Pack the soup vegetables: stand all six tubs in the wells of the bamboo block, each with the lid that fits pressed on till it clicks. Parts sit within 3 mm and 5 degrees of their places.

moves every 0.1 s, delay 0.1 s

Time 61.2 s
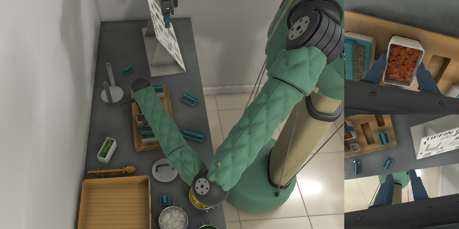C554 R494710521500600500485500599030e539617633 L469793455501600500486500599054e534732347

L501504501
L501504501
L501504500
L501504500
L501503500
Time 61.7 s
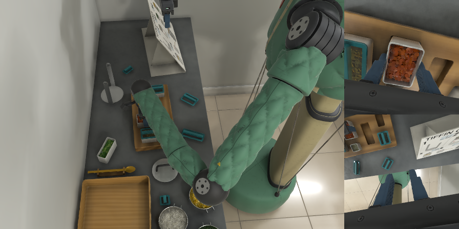C554 R494710521500600500485500599030e539617633 L469796455500600500486500599054e535733347

hold
hold
L501498501
hold
hold
hold
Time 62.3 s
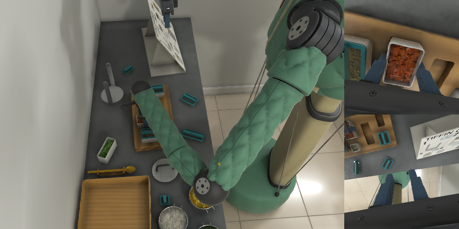C554 R494710521500600500485500599030e539618633 L468797455501600500486500599054e535734348

L501498500500500500512
hold
hold
hold
hold
L502492501
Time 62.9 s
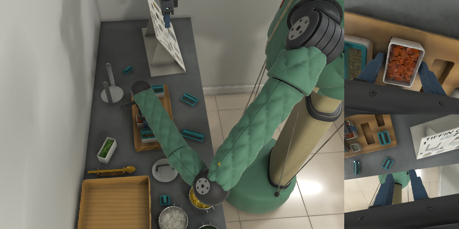C554 R494710521500600500485500599030e539617633 L468797455501600500486500599066e535733347

L502481501
L505473496500501501500
L510469488500503501500
L519475477500505500500
L527484466500506499482
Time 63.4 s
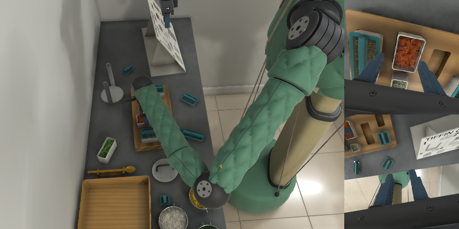C554 R494710521500600500485500599030e539617633 L471786451500600500488500599066e535730343

L532493458500508500500
L534498456500509500500
L536500455500509500500
L534500457500508499500
L534500456499508499500
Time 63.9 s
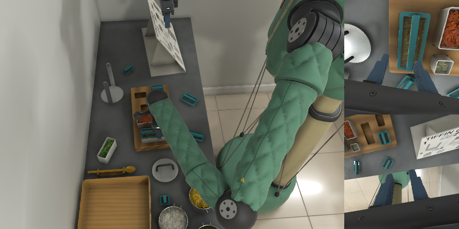C554 R494710521500600500485500599030e539617633 L488783429500600501504499600048e548714322

L534500457500509500500
L535500456500509500500
L534500456500508500500
L534501456500508500500
L533503459500508500500
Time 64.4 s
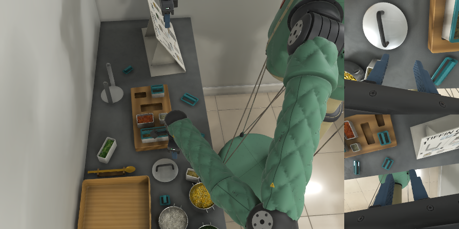C554 R494710521500600500485500599030e539618633 L506784405500600500519500598048e563687303

L529504463500508499500
L523505470500506500500
L515508481500504500500
L509511491
L503509498
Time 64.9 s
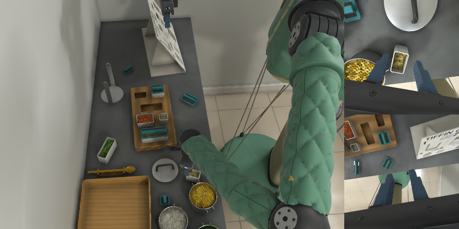C554 R494710521500600500485500599030e539618633 L518788389500600501530499595048e570665297

hold
hold
hold
L502504502
L503512502
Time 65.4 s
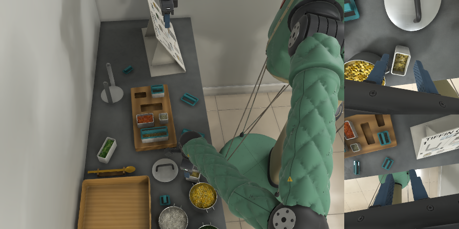C554 R494710521500600500485500599030e539618633 L518790389500600501530499595048e570666297

L503517502
L502519501499499500500
L501516501
L501510501
L501504501
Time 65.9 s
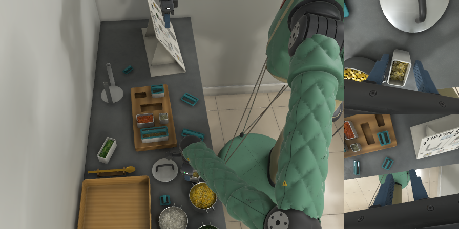C554 R494710521500600500485500599030e539618633 L518799389501600500529500596048e570674298

hold
hold
L501498500500500500480
hold
hold
hold
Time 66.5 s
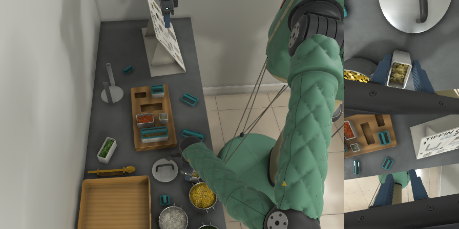C554 R494710521500600500485500599030e539618633 L518800389501600500529500596034e570675298

L501497501
L501488501500500501493
L501476501500500501504
L501463501
L500454504
